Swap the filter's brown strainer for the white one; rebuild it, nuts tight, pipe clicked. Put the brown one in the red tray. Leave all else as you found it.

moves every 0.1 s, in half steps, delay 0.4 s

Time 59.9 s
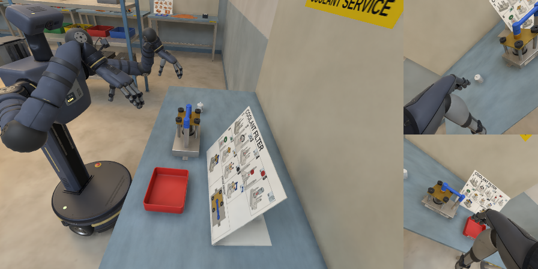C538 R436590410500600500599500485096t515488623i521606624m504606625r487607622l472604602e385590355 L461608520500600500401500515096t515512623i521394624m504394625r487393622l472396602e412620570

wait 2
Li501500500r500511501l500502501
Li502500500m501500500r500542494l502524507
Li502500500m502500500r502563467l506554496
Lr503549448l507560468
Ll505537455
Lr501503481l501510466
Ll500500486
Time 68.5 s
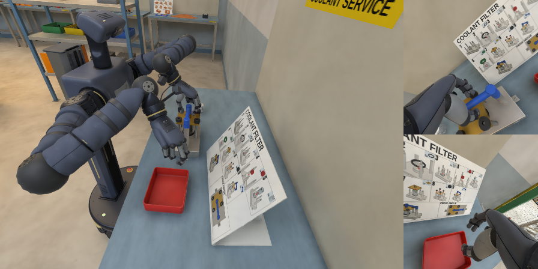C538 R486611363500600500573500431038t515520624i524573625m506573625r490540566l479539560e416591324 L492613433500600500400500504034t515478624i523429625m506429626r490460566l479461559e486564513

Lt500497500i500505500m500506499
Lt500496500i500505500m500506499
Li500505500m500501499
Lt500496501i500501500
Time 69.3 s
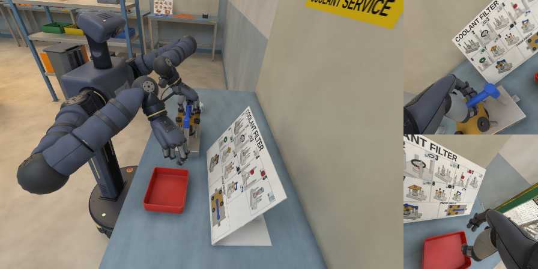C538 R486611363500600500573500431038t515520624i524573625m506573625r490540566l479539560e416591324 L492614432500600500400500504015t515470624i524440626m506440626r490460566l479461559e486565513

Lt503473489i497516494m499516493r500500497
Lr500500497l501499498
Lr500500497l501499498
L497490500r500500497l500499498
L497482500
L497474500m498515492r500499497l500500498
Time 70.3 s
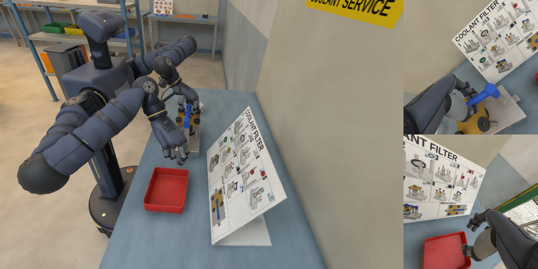C538 R486611363500600500573500431038t515520624i524573625m506573625r490540566l479539560e416591324 L492613432500600500400500504011t516468624i525442626m507442626r490460559l479460554e486563513

L500496500
hold
Lm499514493r500498499
L501498501
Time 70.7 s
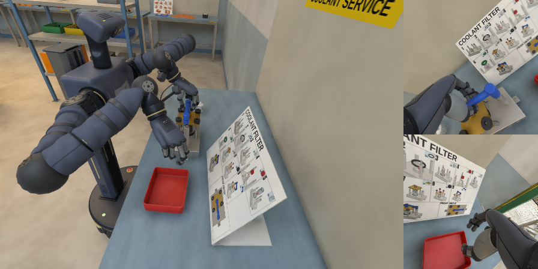C538 R486611363500600500573500431038t515520624i524573625m506573625r490540566l479539560e416591324 L492608432500600500400500504011t516468624i525442626m507442626r490459557l478459552e485562513

L507490513
R500500506 L517484528
R499498527500498500500 L533488552e499500555
R497498554500494500500 L547498572e499508575
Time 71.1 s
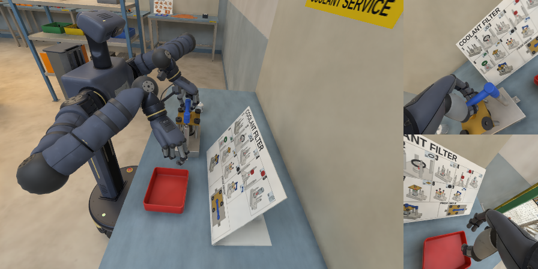C538 R486611363500600500573500431038t515520624i524573625m506573625r490540566l479539560e416591324 L492608432500600500400500504011t516468624i523442626m507442626r490457556l478459551e485562513

R496498583500492500500e545468520 L552506583e499520586
R494498602500490500500e554444531 L555514586e496528586
R493496609500490500500e555428541 L555518583
R493496609500490500500e554418551 L551522579
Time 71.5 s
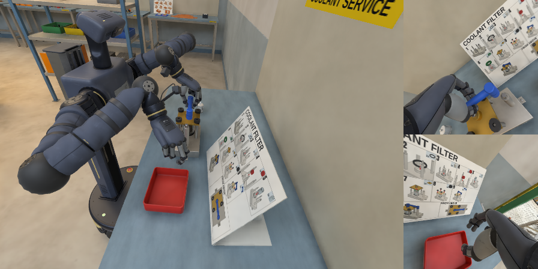C538 R485611365500600500573500432038t515520624i524573625m506573625r490540566l479539560e417590325 L496606438500600500400500504011t516468624i523442626m507442626r490457556l478459551e485562520

R493498609500490500500e550412561 L547532575
R494498607501490501500e545412568 L545542571
R494498607501490501500e550428575 L542554568
R494498607501490501500e555444581 L541564564
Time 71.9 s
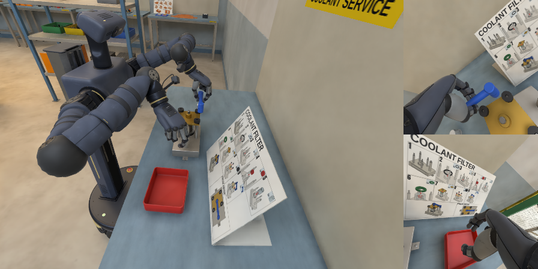C538 R484610385500600500577500437038t515520624i524573625m506573625r490540566l479539560e428580331 L508608456500600500400500504011t516468624i523442626m507442626r490457556l478459551e484567539

R493502606501490501500e547444586 L541570564
R494508602501490499500e540452588 L541568564
R493524586501490499500e541476575 L540568562t502473489
R494538568501492501500e541496561 L540570562
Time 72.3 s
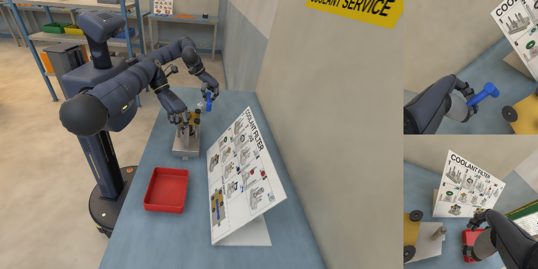C538 R483610409500600500582500443038t515520624i524573625m506573625r490540566l479539560e439562346 L518617472500600500400500504011t516468624i523442626m507442626r490457556l478459551e481576553

R499548538501494501500 L538570558501500499500
R499550516500496500500 L535568552
R499540504 L524560538
R500528500501498499500t500504500i500496500m500496500 L514548523
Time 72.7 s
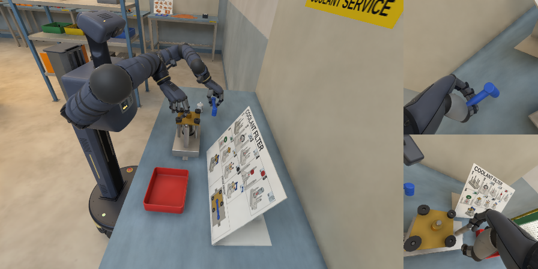C538 R482612431500600500586500449038t515520624i524573625m506573625r490540566l479539560e449552364 L527633486500600500400500504011t516468624i523442626m507442626r490457556l478459551e477586564

R499514499t500505500i500495500m500495500 L507534510
Ri500495500m500495500 L501524501t501479492i499511496m499511495
Rt500504500i500495500m500495500 L499512499t500493498i500504499m500504499
R500498500500492500500t500504500i500495500m500495500 Lt500501500i500499500m500499500
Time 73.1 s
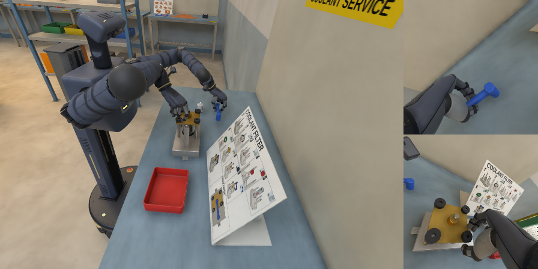C538 R482622436500600500587500451038t515520624i524573625m506573625r490540566l479539560e456555370 L534647497500600500400500504011t516468624i523442626m507442626r490457556l478459551e473594571

R500500500500454500500t500504500i500499500m501500500 Lt500502500i499497500m500498500
R500500500501412501500t500504499i500497499m500497499e467538414 Lt500502500i499496500m500497500
R499500499501394501500t501514496i499493498m500492497r500501498l500500498 Lt500503500i499496500m500496500
R497500497501394499500t501523492i498489496m499486494r500500497 Lt500509500i500490500m500488500r500502504l500501502
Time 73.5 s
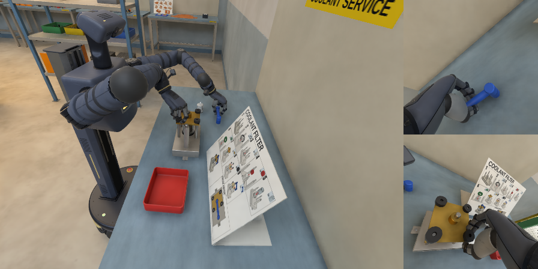C538 R481624436500600500588500453026t515526624i524567626m506567626r490540566l479539560e456556369 L535653498500600500400500504013t516469624i524442626m507442626r490457556l478459551e473597571

R499500499501400499500t500526491i498487496m499485494r500500497l501500497 Lt499506500l501502505
R501498499501404499500t500526491i498486496r500500497e462556439 L501500501i501494500r500502507l500501504
R501498499501428499500t499525491i498487496m500485494r500500497l501501497 Lm499498499r500500504
R501498499501466499500t499526490r500500497 Lr500500504l500500502
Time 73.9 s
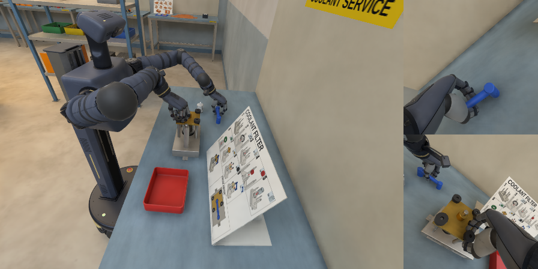C538 R481624436499600500599501514022t517529624i524565625m506566625r490540565l479539558e448567350 L535653498500600500400500504021t516473624i523437626m507438626r490457556l478459551e473597571

Rr500500497l500500498 Lr500500502
Rt498526490r500500497l500500498 Lr500500502
Lr500500502l500500502
Rt498513496i499494498m500493497r500500499 L500486500
